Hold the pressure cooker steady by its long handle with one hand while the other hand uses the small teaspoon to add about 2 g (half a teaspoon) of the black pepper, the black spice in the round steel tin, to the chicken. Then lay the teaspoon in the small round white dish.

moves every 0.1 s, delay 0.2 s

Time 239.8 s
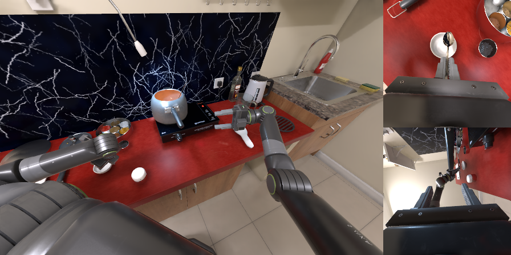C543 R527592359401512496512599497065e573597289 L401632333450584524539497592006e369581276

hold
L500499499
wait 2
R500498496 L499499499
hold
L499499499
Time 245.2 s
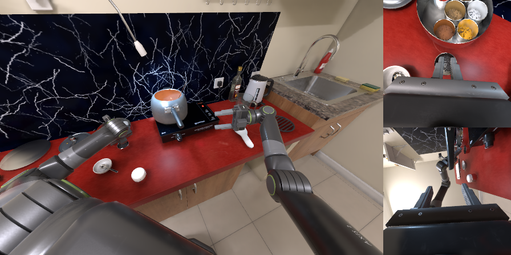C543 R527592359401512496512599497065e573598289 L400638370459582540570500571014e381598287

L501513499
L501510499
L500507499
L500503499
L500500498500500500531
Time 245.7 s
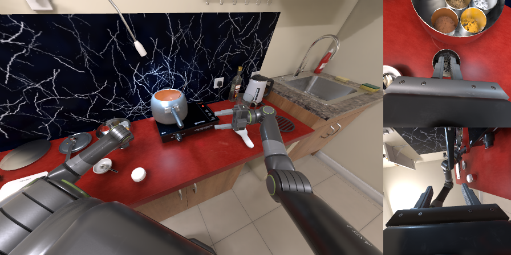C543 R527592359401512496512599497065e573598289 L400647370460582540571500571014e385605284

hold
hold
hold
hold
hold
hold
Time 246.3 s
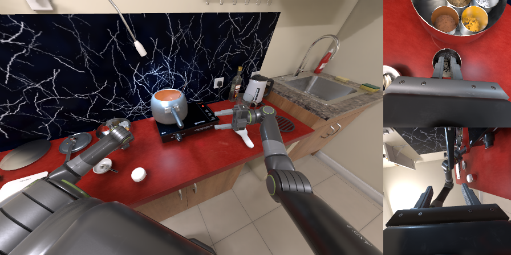C543 R527592359401512496512599497065e573598289 L400648370460582540571500571014e385606284

hold
hold
hold
hold
hold
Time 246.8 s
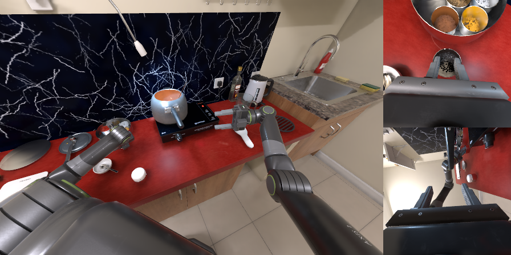C543 R527592359401512496512599497065e573598289 L400648370460582540571500571032e385606284

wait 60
L501492499
L501484499
L499473499499500501500
L495465499498498503500
L484461503497494504500
L471461509496491504500
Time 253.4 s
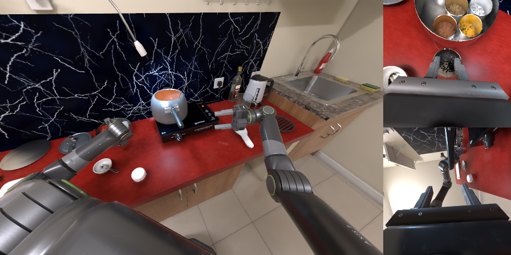C543 R527592359401512496512599497065e573598289 L399640370459582539570501571033e383601286

L462467517496494504500
L458477523497499503500
L459492526499500497500
L462505525500498492500
L464511518500493493500
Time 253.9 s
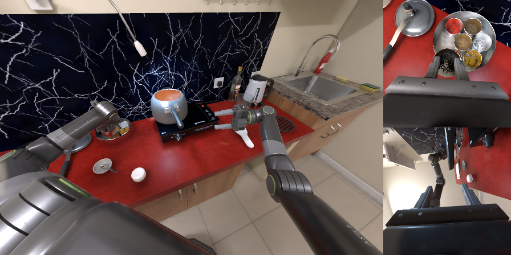C543 R527592359401512496512599497065e573598288 L381624379451582530564510576033e378584295

L466512510501489497500
L477510506505492501500
L490507504508497503500
L497503501506500503500
hold
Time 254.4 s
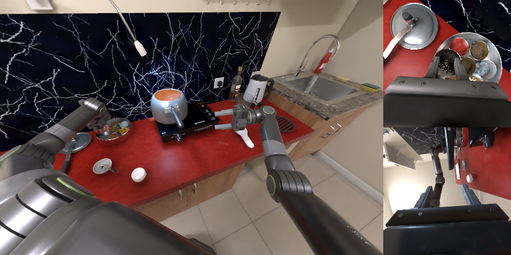C543 R527592358401512496512599497065e573598288 L365630387454584528554502584033e380583299

hold
hold
hold
hold
hold
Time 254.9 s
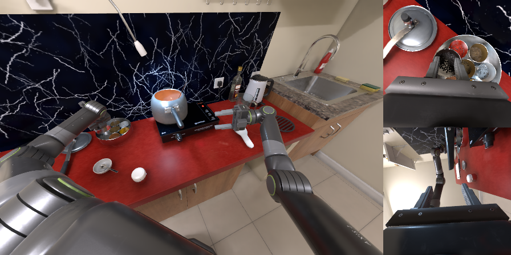C543 R527592358401512496512599497065e573598288 L364631388452582531554500584033e379584298

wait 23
L500504497501500500500
L500511496
L501514496501499501500
L501514497
L501514498
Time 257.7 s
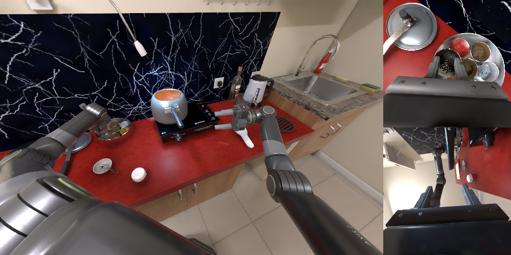C543 R527592358401512496512599497065e573598288 L364633387452582531555500584033e379586297

L501513498
L500512499
L500513499
L500512499
L501510498
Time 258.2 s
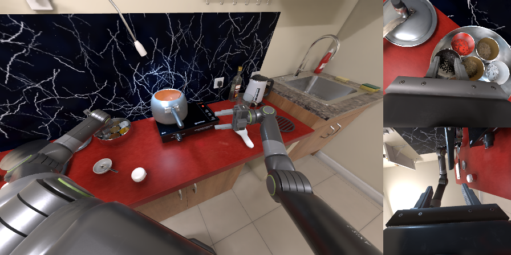C543 R527592358401512496512599497065e573598288 L364642387451582531554500584033e382592296

L501507498
L500505498
hold
L501500499
L501500499500500500490
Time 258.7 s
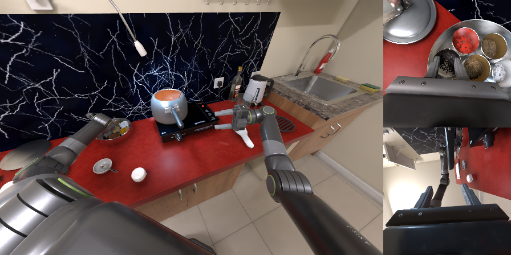C543 R527592358401512496512599497065e573598288 L364647387451582531554500584033e384595296

L501500498500500500490
L501500498500500499490
hold
L500500498500500500490
L500498499500500501493
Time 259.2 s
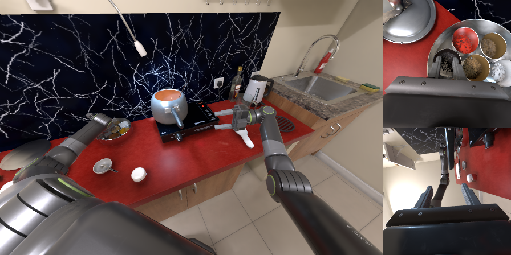C543 R527592359401512496512599497065e573598289 L364648387452582531554499584023e384595296

hold
hold
hold
hold
hold
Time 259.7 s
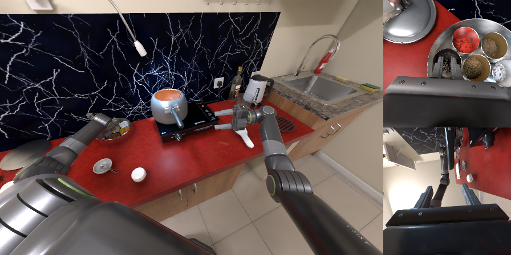C543 R527592358401512496512599497065e573598288 L364648387451582531554500584016e384596296

hold
L500491499
L501482498500500500503
L503472496
L506465494500500500518
L514462489
L521465485500500500507
L519474486
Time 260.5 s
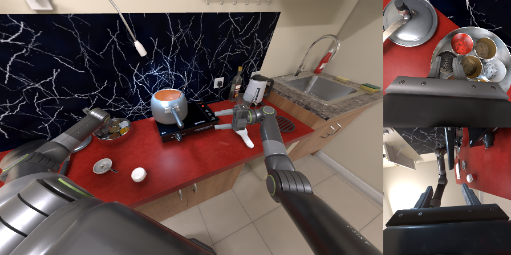C543 R527592358401512496512599497065e573598288 L366637386451582531554500584033e380589296

L513483490
L507491494
hold
hold
hold
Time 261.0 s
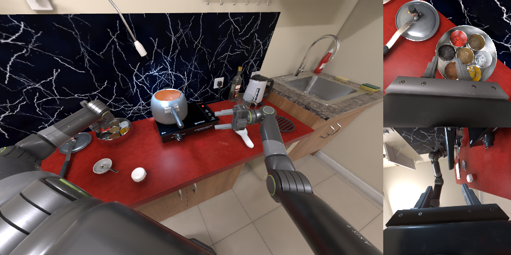C543 R527592359401512496512599497065e573598289 L373625381451582531554500584040e375579294

hold
hold
hold
hold
hold
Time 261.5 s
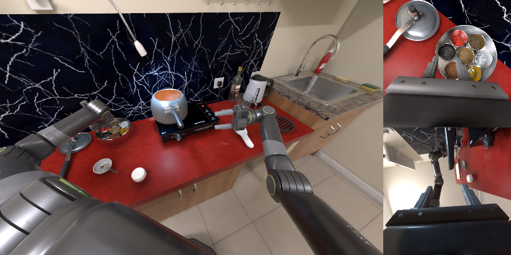C543 R527592359401512496512599497065e573598288 L374625381452582531554500584040e375579294

hold
hold
hold
hold
hold
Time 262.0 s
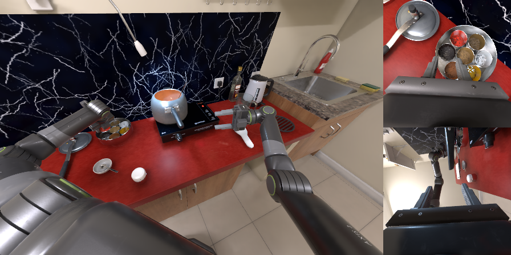C543 R527592359401512496512599497065e573598288 L374625381452582531554500584040e375579294

done
